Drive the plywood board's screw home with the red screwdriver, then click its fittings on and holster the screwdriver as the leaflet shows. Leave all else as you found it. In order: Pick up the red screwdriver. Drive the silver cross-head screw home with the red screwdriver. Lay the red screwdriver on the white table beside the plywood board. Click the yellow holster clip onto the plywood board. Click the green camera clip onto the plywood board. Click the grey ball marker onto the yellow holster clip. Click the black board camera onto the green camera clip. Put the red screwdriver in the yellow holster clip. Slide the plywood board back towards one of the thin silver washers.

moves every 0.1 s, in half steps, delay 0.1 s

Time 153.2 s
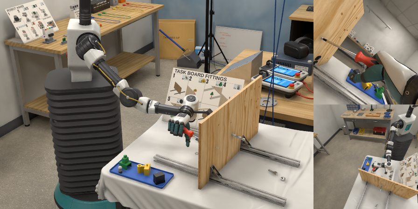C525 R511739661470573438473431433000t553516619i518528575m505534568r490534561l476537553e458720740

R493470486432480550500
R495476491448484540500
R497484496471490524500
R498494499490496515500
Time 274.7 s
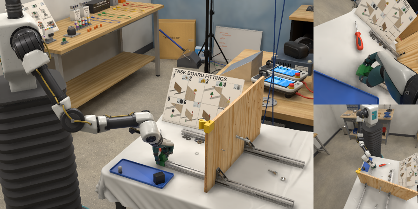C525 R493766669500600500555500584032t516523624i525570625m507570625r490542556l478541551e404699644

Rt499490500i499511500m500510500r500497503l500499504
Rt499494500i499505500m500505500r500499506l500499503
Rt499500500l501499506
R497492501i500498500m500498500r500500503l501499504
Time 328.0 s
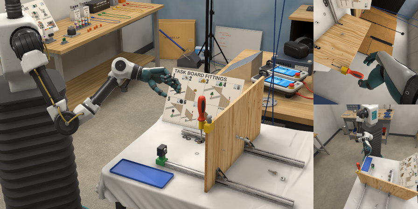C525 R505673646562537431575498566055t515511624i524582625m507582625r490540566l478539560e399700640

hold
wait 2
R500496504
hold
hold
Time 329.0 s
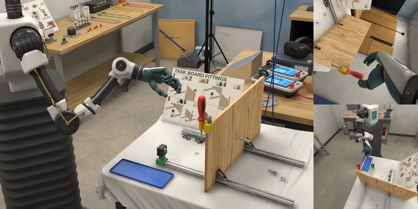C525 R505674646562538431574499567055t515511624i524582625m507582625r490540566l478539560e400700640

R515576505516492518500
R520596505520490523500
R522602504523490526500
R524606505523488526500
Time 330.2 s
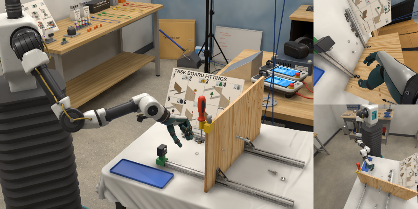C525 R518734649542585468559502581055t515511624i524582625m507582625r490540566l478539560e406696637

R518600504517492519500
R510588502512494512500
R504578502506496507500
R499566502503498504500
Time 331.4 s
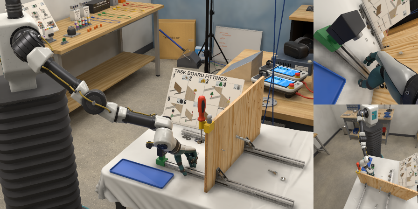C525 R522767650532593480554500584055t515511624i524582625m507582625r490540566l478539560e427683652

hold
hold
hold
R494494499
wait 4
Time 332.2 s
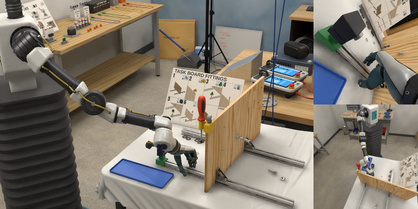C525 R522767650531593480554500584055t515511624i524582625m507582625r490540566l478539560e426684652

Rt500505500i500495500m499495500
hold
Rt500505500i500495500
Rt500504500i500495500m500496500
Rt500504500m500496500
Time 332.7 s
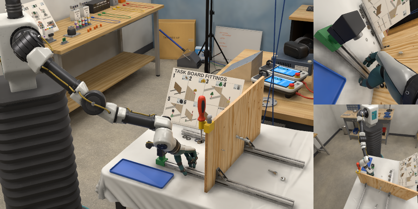C525 R522767650531593480554500584046t515516624i524577625m506577625r490540566l478539560e426684652

Rt500504500i500496500m500496500
Rt500504500i500496500m500496500
Rt500504500i500496500m500496500
Rt500504500i500496500m500496500
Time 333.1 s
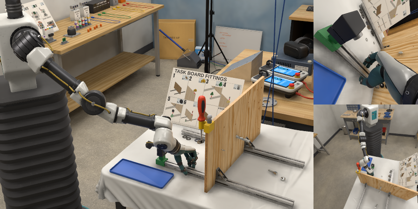C525 R522767650531593480554500584037t515520624i524572625m506573625r490540566l478539560e426684652

Rt500504500i500497500m500496500
Rt500504500i500496500m500496500
Rt500504500m500496500
Rt500504500i500496500m500496500
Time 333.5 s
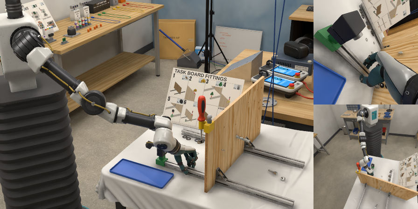C525 R522767650531593480554500584027t515525624i524567625m506567625r490540566l478539560e426684652

Rt500504500i500496500m500499500
Rt500504500m500501500
Rt500507498i499498499m500496498l501500499
Rt502523492i498490497m500488496r500500498l501501498
Rt504537483i497482493m499481492r500500497l501500497
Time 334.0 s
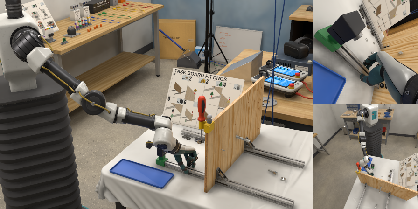C525 R522767650531593480554500584022t515529624i524565625m506566625r490540566l479539559e426684652

Rt505539481i497480492m499480491
Rt505539481i497479492m499479491r500500497l501500497
Rr500500497
Rl501500498
Rr500500497l500500498
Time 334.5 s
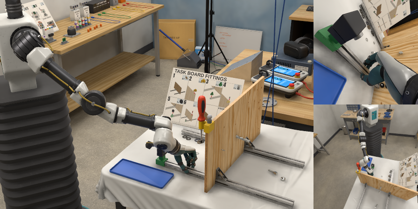C525 R522767650531593480554500584019t515531624i524564625m506565625r490540562l479539556e426684652

hold
R494494504t505539480r500500497l500500498
R492494507500502500500
R490494513m499480490r500501498l500501498
R484494519500502500500
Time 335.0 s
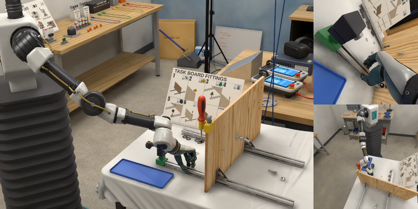C525 R522767650532593479555500584019t515530624i524563625m506564625r491540558l479539553e425685651

R479494525500502500500
R477494529500504500500t507539480r499501499l500501499
R476494531
R476494531502502501500
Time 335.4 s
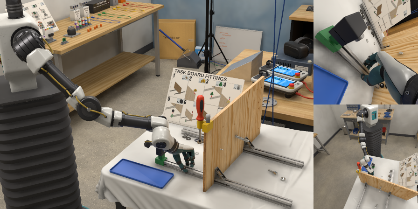C525 R520767652531592478556500583018t513530624i523563625m504564625r491541557l479540551e420690651

R476492531502502501500r500502499l500501500
R477492529502504501500
R478492527
R482494525
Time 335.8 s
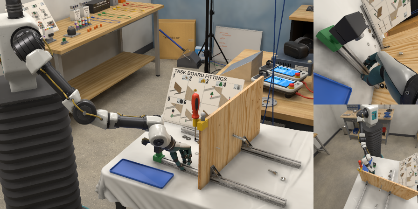C525 R517767656531593478558500582018t514530624i523563625m504564625r490543556l478542551e415694651

R484494519500502500500
R488494516
R490494513
hold
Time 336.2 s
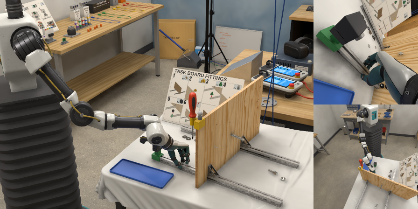C525 R515767659531592477559500581018t514530624i523563625m504564625r490543556l478542551e412696652

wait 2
Rt505530487i498484494m501484493
Rt501511497i499495498m501494498
Rt500499500i500501500m500501500
Rt500497500i500503500m499503500
R493494506t500496500i500505500m499505500
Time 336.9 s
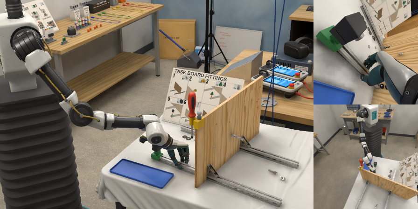C525 R515767660531593477559500581022t513528624i523565625m504565625r490543556l478542551e412696652

Rt501485500i500516500m500516500r500498504l501498502
Rt502484499i500513500m502511500r500499504l501497503
Rt501490500i500508500r500498507l500499504
Rt501498500m502501500l500499503
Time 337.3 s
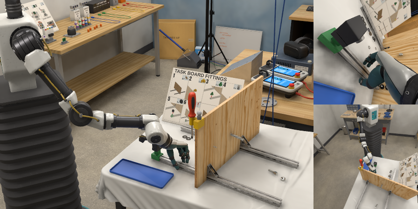C525 R514767660530593478559500581046t514516624i524577625m504577625r490541559l479540553e412696652

Rr500500504
R497494501t500502500r500500502l500500502
R497486501r500500502l500500502
R497474501
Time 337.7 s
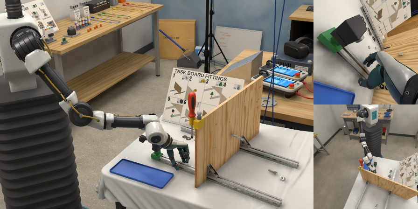C525 R514767660530593478559500581049t515514624i524578625m506578625r490541564l478539556e412696652

R497454501r500500502l500500502
R497436501
R494420504l501500502
R490414506
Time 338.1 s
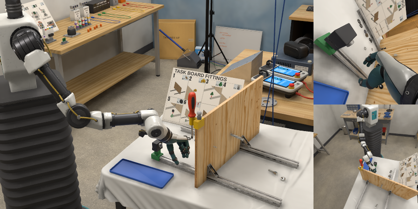C525 R514760660530593478559500581049t515515624i524578625m506578625r490541566l478539558e410697650

R483406512
R479404517
R476406517
R476412517
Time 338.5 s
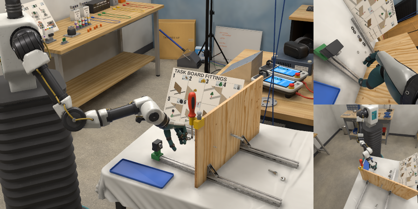C525 R512744662531593478559500581048t515515624i524578625m506578625r490541566l479539559e406698645

R480432515
R486452511
R493476506
hold
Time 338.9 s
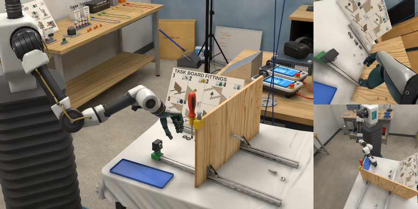C525 R508730664531593478559500581048t515515624i524578625m506578625r490541566l479539559e404698642

hold
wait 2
R499496502
R501498503
hold
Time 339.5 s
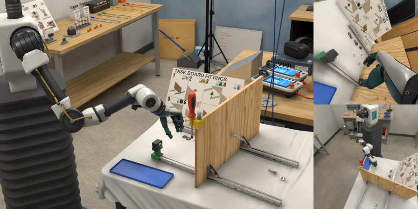C525 R508730665530593478559500581048t515515624i524578625m506578625r490541566l479539559e404698642

hold
hold
hold
hold
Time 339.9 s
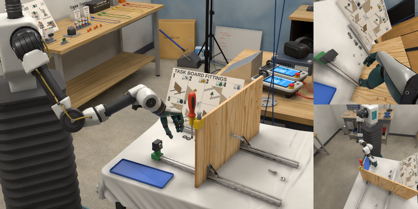C525 R509730665530593478559500581048t515515624i524578625m506578625r490541566l479539559e405698642

hold
hold
hold
hold
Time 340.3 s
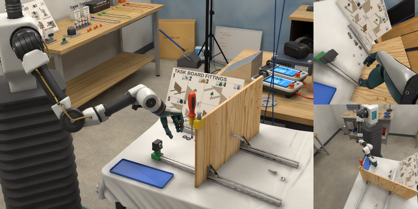C525 R509730665530593478559500581048t515515624i524578625m506578625r490541566l479539559e405698642

done
